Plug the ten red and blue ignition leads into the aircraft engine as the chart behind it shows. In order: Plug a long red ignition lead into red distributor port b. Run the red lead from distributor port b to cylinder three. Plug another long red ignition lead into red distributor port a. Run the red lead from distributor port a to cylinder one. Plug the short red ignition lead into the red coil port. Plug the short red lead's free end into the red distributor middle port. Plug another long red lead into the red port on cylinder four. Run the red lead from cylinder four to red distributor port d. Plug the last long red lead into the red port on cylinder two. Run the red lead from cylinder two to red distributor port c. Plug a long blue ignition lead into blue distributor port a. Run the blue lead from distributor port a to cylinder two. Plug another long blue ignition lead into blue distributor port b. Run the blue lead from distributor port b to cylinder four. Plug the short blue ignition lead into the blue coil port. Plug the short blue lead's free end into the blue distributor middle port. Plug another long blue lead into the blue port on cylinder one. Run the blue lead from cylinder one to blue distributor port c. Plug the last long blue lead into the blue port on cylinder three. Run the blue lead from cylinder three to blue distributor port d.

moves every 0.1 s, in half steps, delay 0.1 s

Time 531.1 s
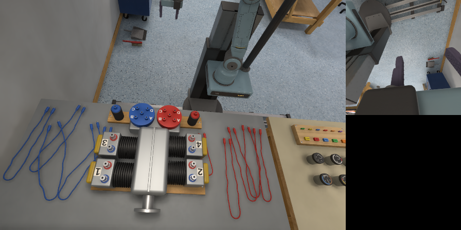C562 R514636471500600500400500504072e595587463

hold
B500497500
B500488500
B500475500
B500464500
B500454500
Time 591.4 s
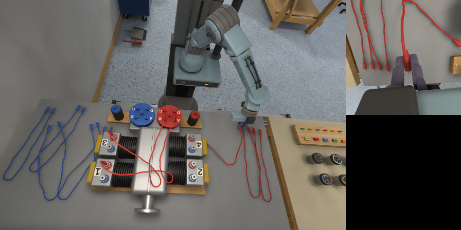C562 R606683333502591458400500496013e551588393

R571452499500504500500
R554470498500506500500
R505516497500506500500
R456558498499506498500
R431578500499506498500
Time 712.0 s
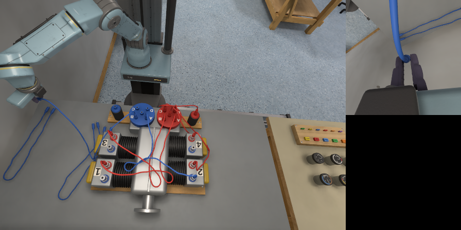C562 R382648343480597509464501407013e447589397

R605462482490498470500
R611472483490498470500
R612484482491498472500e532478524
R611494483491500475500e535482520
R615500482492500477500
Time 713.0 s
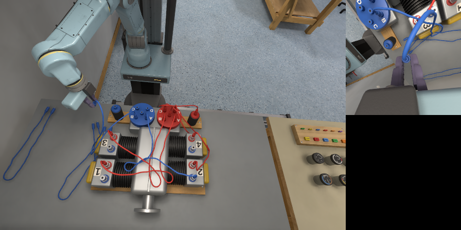C562 R441640335526596493468501405013e460577411

R608504480491498479500e530496506
R610506478492498481500e528500503
R606508479494498483500e526502500
R609512477494498483500
R605514474495500484500
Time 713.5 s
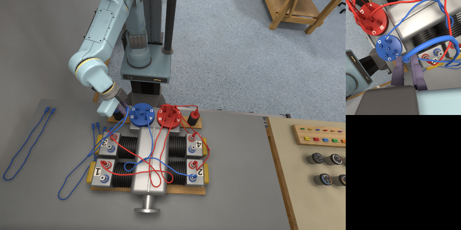C562 R471642330543590487469501405013e468576413

R603516471496500486500
R602520469494500487500
R605522467494500487500
R602524467496500491500e543524474
R600526463496500493500e545530471
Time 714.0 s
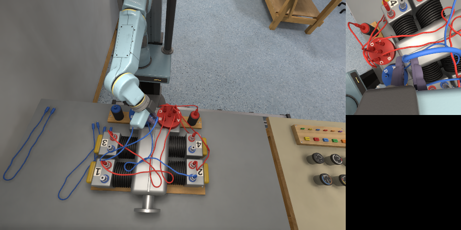C562 R499647322553583484470501405013e476579409

R600528463496500493500e544534469
R594528465497500492500e541536468
R597530463497500492500
R596534461496500493500
R588538467496500493500
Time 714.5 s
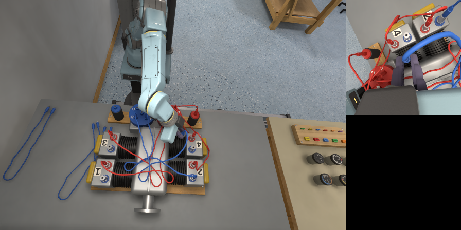C562 R526655312558579482470500405013e488589400

R571544473497500495500
R541552483498500497500
R518552491
R501530497
R498510501
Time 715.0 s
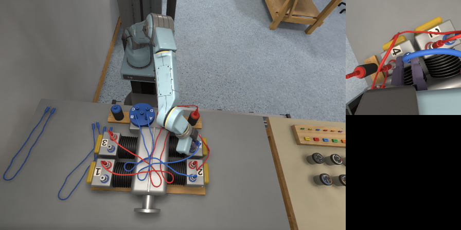C562 R539667307561577481470500405013e495599393

hold
R500500500
R500500500
R500506500
R501512502
R500516500e509508499
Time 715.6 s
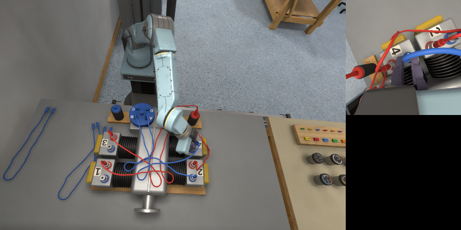C562 R539668307561577481470500405013e495600392

R500516500e509508496
R500516500
R500516500
R500518500
R500520500
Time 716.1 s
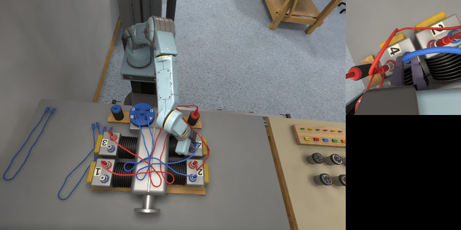C562 R539672307561577481470500405013e496601391

R500520500
R502522499
hold
R502516499
R500504500
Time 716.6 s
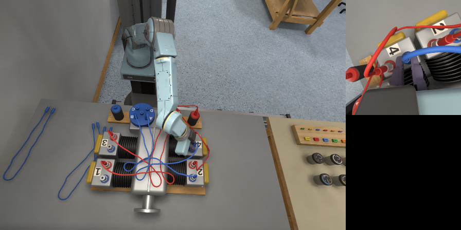C562 R539674307561576480470499405013e496602391

R500498500
R500496500
hold
hold
R500496500500500500510
R500496500500500500508
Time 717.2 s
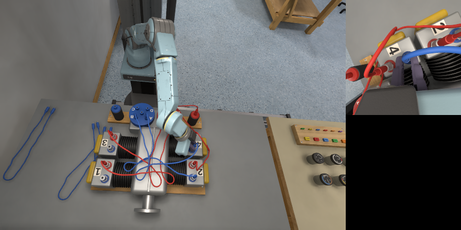C562 R539674307561577481470500405013e496602391

hold
hold
hold
R499502503
R494494506
R482462509
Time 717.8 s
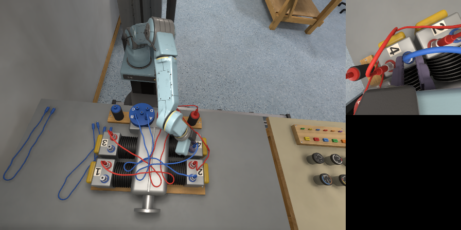C562 R539674308561577481470500405021e496601391

R465434513
R444430520502500503500
R428444525504502507500
R413462531505502511500
R403476534506502513500e473464532
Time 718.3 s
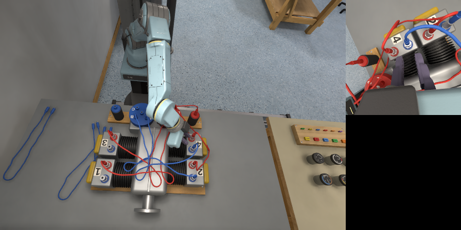C562 R528660312559579481470500405021e489592398

R397484536507502514500
R400486537507504514500
R395484537505504516500
R395484537505502516500
R395484537507502514500
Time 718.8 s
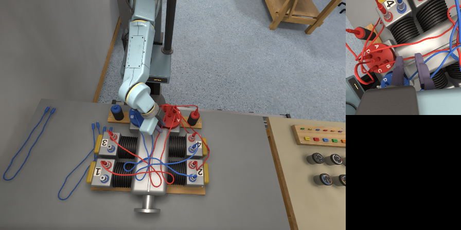C562 R501654321548586484466501406021e481582406

R397486536507502514500e476480522
R395490537508504516500
R398496538508504516500
R395506537506504517500
R397518536506502517500
